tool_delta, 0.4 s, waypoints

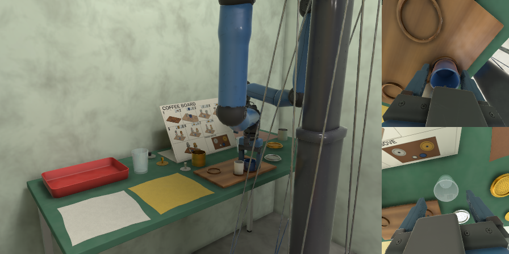R 269 425 1548, 0 100 0, 80 0 61, 88. L 258 512 1268, 0 100 0, 84 0 -54, 69. Base. Camera 552, 0 26 97, 100 1 0

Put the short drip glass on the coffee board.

R501501537 L498496452500500486525 B500500500
